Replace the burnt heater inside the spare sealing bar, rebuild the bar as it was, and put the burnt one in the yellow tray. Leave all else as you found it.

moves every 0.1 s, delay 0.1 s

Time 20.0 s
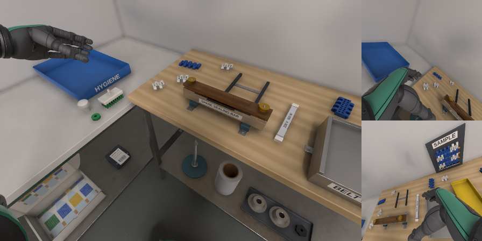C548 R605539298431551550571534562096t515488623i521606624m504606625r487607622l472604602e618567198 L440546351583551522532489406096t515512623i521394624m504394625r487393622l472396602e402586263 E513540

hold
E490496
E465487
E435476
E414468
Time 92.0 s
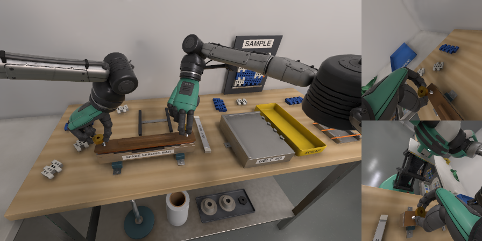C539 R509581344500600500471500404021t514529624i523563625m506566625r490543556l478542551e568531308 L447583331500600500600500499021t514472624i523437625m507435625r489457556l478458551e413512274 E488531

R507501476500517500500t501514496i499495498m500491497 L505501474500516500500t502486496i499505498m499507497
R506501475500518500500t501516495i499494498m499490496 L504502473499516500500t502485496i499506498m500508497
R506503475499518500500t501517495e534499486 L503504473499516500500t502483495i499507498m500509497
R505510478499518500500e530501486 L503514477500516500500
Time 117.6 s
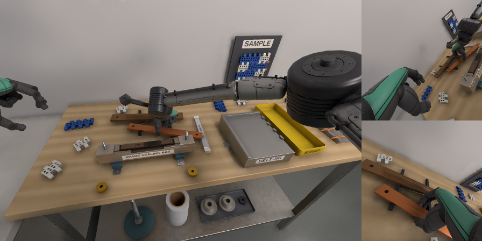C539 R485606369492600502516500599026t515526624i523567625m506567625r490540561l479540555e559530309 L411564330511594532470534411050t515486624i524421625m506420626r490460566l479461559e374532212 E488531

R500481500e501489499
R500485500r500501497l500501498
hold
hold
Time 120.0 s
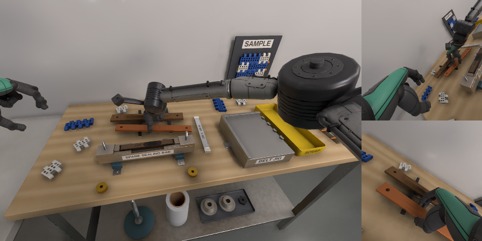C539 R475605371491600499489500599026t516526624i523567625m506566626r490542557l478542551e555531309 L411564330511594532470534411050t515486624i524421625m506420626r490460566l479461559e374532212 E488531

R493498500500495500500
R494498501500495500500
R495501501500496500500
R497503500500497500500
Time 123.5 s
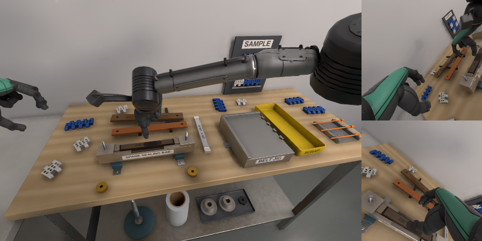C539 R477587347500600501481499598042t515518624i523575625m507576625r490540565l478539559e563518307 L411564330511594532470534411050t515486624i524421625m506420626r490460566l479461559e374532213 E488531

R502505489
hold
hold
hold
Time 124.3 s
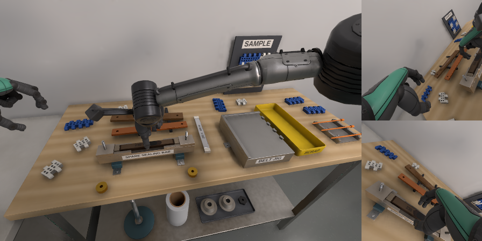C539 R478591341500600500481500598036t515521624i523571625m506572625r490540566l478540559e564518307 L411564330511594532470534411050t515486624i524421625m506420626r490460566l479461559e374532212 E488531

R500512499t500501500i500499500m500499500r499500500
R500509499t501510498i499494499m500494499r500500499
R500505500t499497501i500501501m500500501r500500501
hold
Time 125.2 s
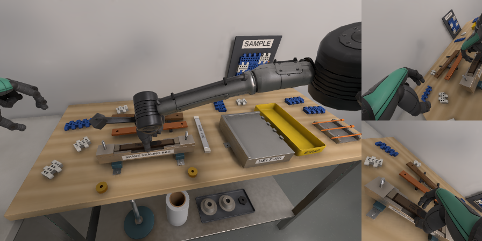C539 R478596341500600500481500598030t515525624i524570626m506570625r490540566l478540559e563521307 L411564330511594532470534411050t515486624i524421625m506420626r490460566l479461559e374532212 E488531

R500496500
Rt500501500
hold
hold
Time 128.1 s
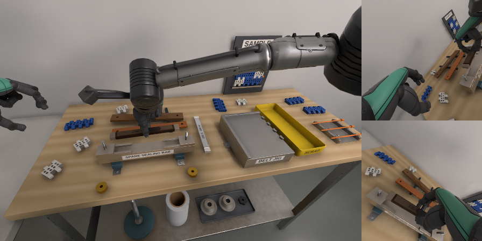C539 R478581341500600500481500598017t515530625i524561626m506562625r490542556l478542551e566513305 L411564330511594532470534411050t515486624i524421625m506420626r490460566l479461559e374532212 E488531

hold
R515497504500505500500
R531494508500510500500
R544492512500514500500e527494492
R550491514500517500500
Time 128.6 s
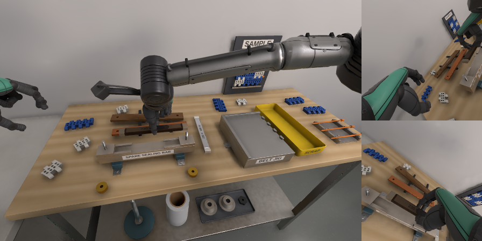C539 R484580343500600500488500599017t515530625i524561626m506562625r490542556l478542551e570513304 L411564330511594532470534411050t515486624i524421625m506420626r490460566l479461559e375532212 E488531

R552491516500518500500
R552492516500518499500
R552493516500518499500e527500488
R553494516500519499500e526499487
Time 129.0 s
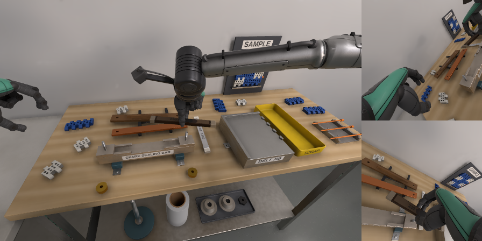C539 R508577350500600500516500599017t514530625i524561626m506562625r490542556l478542551e583513300 L411564330511594532470534411050t515486624i524421625m506420626r490460566l479461559e374532212 E488531

R553496515500519499500e525501487
R553497516500518500500e523505488
R553500516500518500500e521508489
R553501516500518499500e519506489
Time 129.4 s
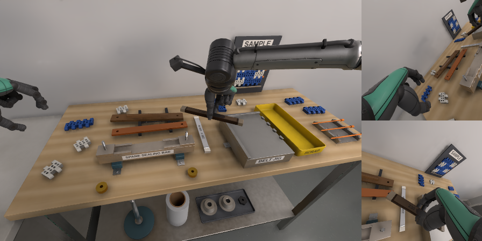C539 R531576357499600500542500591017t514530625i524561626m506562625r490542556l478542551e594514295 L411564330511594532470534411050t515486624i524421625m506420626r490460566l479461559e374532213 E488531

R553501516500518499500t505525491e516506490
R553501516500519499500e514506491
R553502515500518500500e511507493
R553502516500518500500e511505492
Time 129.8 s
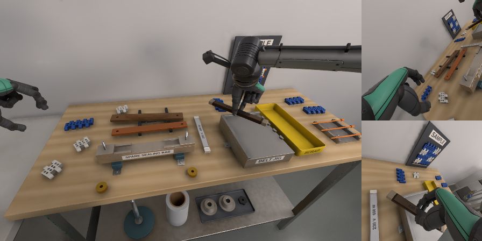C539 R553577364500600500565500576017t515530625i524561626m506562625r490542556l478542551e602517290 L411564330511594532470534411050t515486624i524421625m506420626r490460566l479461559e374532212 E488531

R553502516500518499500e508504494
R553501516500518499500
R552502516500518499500
R553502516501519500500
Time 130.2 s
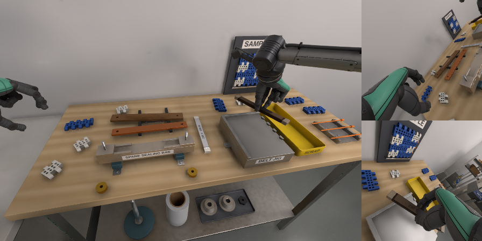C539 R573578369500600499580501559017t516530625i524561626m506562625r490542556l478542551e605519287 L411564330511594532470534411050t515486624i524421625m506420626r490460566l479461559e374532212 E488531

R553501516501519500500e499504502
R553503515500518499500e495501505
R550508515500517499500
R545517514501516499500
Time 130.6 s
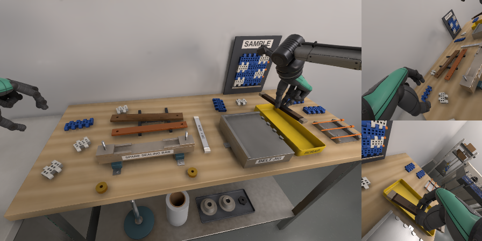C539 R599580377500600499595501533017t516530625i524561626m506562625r490542556l478542551e605521288 L411564330511594532470534411050t515486624i524421625m506420626r490460566l479461559e374532212 E488531

R531533510501511499500
R516546505500505500500
R504549502500502500500
R500543500
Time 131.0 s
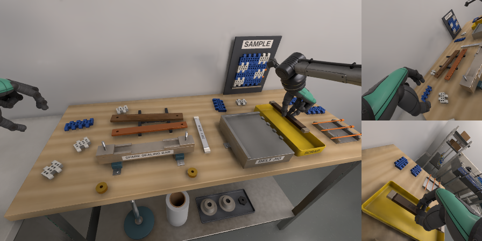C539 R610595380499600499598501519017t516530625i524561626m506562625r490542556l478542551e601527293 L411564330511594532470534411050t515486624i524421625m506420626r490460566l479461559e374532212 E488531

R499532499t503525492
R499521499
R499509500
R500502500
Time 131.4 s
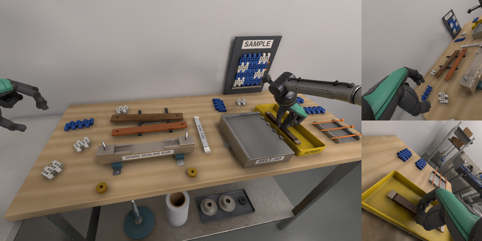C539 R610607380500600499598500519017t515530625i524561626m506562625r490542556l478542551e600533295 L411564330511594532470534411050t515486624i524421625m506420626r490460566l479461559e374532212 E488531

hold
hold
R500500500
hold
hold
hold
R500499500
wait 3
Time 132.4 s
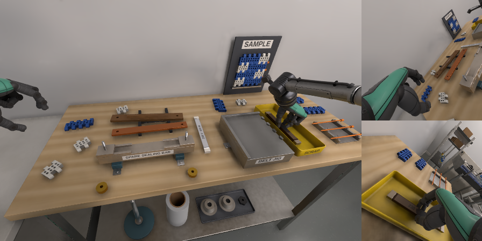C539 R610607380500600500598500519017t515530625i524561626m506562625r490542556l478542551e600533295 L411564330511594532470534411050t515486624i524421625m506420626r490460566l479461559e374532213 E488531

R500500500t503524492
R500501500t501512497i499493498m500495498
R500502499t500499500i500501500m500501500
hold
Rt500498500i500502500m500502500
R500502500t500498500i500502500m500502500
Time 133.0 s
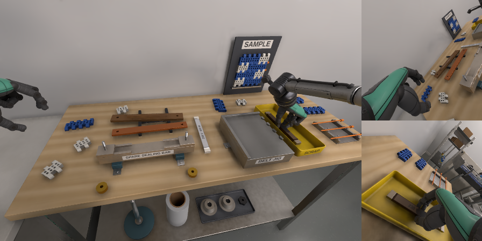C539 R610607381500600500598500519021t515528625i524563626m507564625r490542556l478542551e600534295 L411564330511594532470534411050t515486624i524421625m506420626r490460566l479461559e374532213 E488531

R500500500t500497500i500504500m500503500
R500490500t500492499i500511499m500508500r500498503l500500502
R500477500t500489499i499514499m500510500r500498506l500499504
R496464499501500499500t500493499i499508499m500507500r500498506
R488458498501500498500t500497500i500502500r500500503l501498505
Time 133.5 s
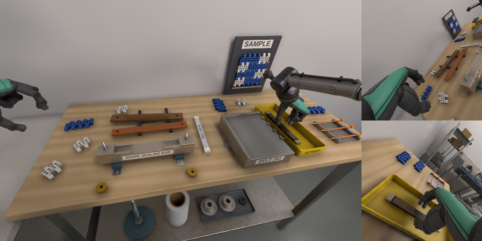C539 R610601380500600500598500519039t515520624i524575625m507573625r490540560l478541554e600532294 L411564330511594532470534411050t515486624i524421625m506420626r490460566l479461559e374532212 E488531

R473462496502500496500r500500502l500499503e499483498
R459472494504501494500t500501500r500500502e493483503
R450482493504501494500l500500502
R446489493503501495500r500500502
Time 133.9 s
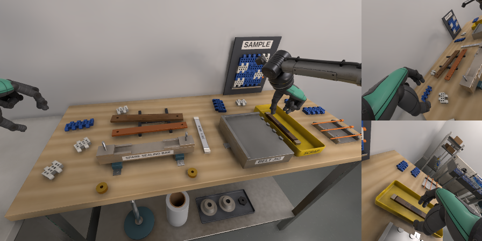C539 R597587379506600505598493518041t515519624i524575625m507574625r490540563l478540557e600525294 L411564330511594532470534411050t515486624i524421625m506420626r490460566l479461559e374532213 E488531

R446493494r500500502
R446496494499501500500r500500502
R446498494498501502500l501499501e474497514
R446500494498501504500e473496513
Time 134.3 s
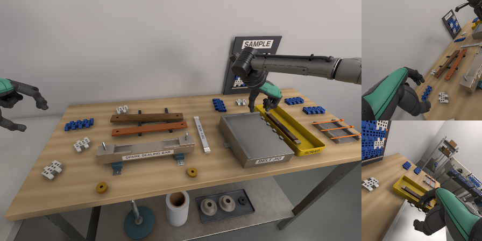C539 R577585377510599506598489517040t515519624i524575625m507574625r490540565l478540559e593524298 L411564330511594532470534411050t515486624i524421625m506420626r490460566l479461559e374532213 E488531

R447500494498501504500e470498514
R447499493497501504500e469500513
R446500493497500504500e469502511
R447502494498500503500e466504511
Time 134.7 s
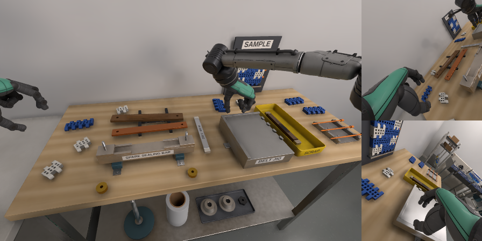C539 R552584374504600503599495515040t515519624i524575625m507574625r490540566l479539560e580522304 L411564330511594532470534411050t515486624i524421625m506420626r490460566l479461559e374532213 E488531

R449508495498501503500e465506509
R453517494498501503500
R463528496
R475536497500501501500
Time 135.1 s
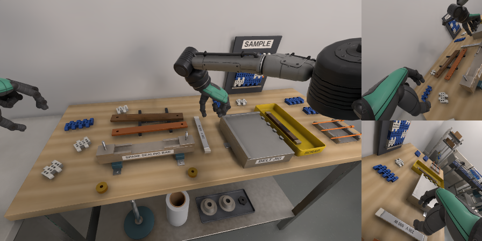C539 R531589371500600500599500515040t515519624i524575625m507574625r490540566l479539560e566525308 L411564330511594532470534411050t515486624i524421625m506420626r490460566l479461559e374532212 E488531

R485534498
R490524498
R495512499
hold
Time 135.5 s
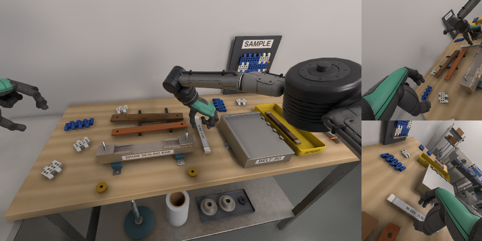C539 R524602370500600500599500514040t515519624i524575625m507574625r490540566l479539560e558533309 L411564330511594532470534411050t515486624i524421625m506420626r490460566l479461559e374532212 E488531

R500500500
hold
R501500500500496500500
R501499500500478500500e518490499
R501499500500459500500
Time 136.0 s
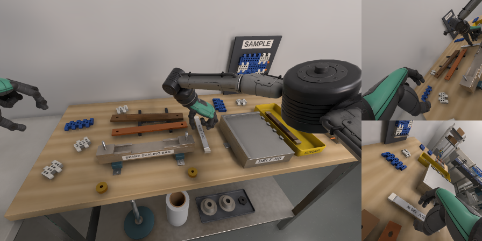C539 R524602371500600500599500516040t515519624i524575625m507574625r490540566l479539560e558534309 L411564330511594532470534411050t515486624i524421625m506420626r490460566l479461559e374532212 E488531

R501500499500449500500e543482492
R501500499500446501500
R500499499500446501500
R500500499500446501500e544495484
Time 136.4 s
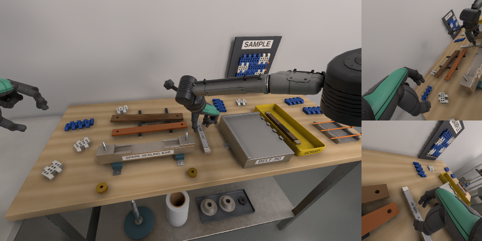C539 R524603371500600500567500574040t515519624i524575625m507574625r490540566l479539560e574528307 L411564330511594532470534411050t515486624i524421625m506420626r490460566l479461559e374532213 E488531

R500500499500446501500
R500499500500447501500
R501499500500451501500e527501485
R501499500500456501500
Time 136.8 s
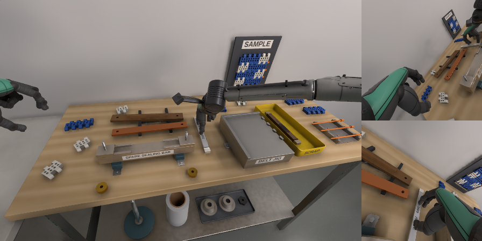C539 R524603370500600499505501600040t515519624i524575625m507574625r490540566l479539560e592527300 L411564330511594532470534411050t515486624i524421625m506420626r490460566l479461559e374532213 E488531

R501499501500460501500
R500499502500463501500
R500499502500465501500
R501499502500464501500
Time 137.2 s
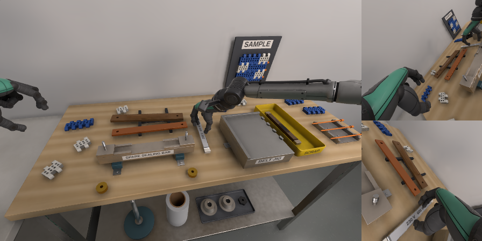C539 R524602370501600500439501580040t515519624i524575625m507574625r490540566l479539560e597528296 L411564330511594532470534411050t515486624i524421625m506420626r490460566l479461559e374532213 E488531

R501500501500461501500e496531504
R500500500501459501500
R500501500500455501500
R499499501500450501500
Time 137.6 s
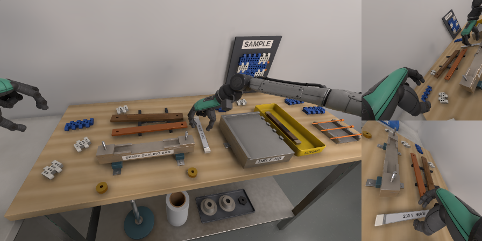C539 R524603371501600500407501536040t515519624i524575625m507574625r490540566l479539560e595539298 L411564330511594532470534411050t515486624i524421625m506420626r490460566l479461559e374532213 E488531

R499499500500462501500
R499499499501482500500
hold
hold
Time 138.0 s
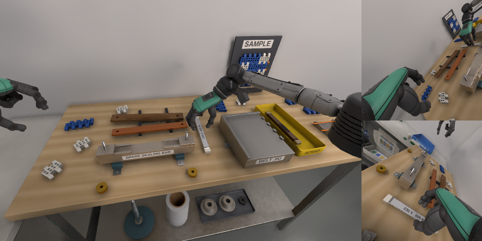C539 R524602370500600500401500486040t515519624i524575625m507574625r490540566l479539560e584544303 L411564330511594532470534411050t515486624i524421625m506420626r490460566l479461559e375532212 E488531

R501500500500500500500
hold
R500501500
R501505500500501500500
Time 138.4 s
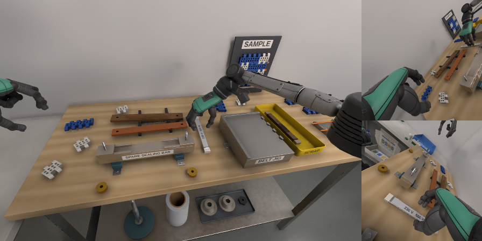C539 R524602371500600500401500486040t515519624i524575625m507574625r490540566l479539560e584544304 L411564330511594532470534411050t515486624i524421625m506420626r490460566l479461559e374532213 E488531

R502510499
R502513499500501500500
R502514499
R501512500
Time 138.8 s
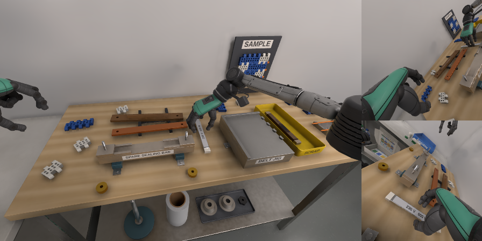C539 R525606370500600500401500487040t515519624i524575625m507574625r490540566l479539560e584545304 L411564330511594532470534411050t515486624i524421625m506420626r490460566l479461559e374532213 E488531

R500508500
R500504500
hold
hold
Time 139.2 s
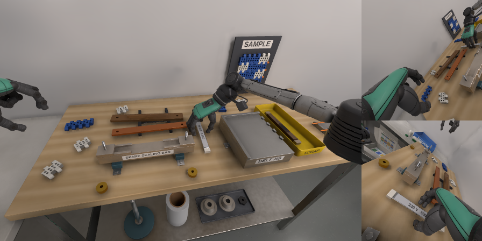C539 R525609371500600500401500487041t515519624i524575625m507574625r490540566l479539560e583547304 L411564330511594532470534411050t515486624i524421625m506420626r490460566l479461559e374532213 E488531

R500501500i500499500m500499500
R500499500t500505500i500495500m500495500
hold
Ri500495500m500495500
Rt500504500i500495500m500495500
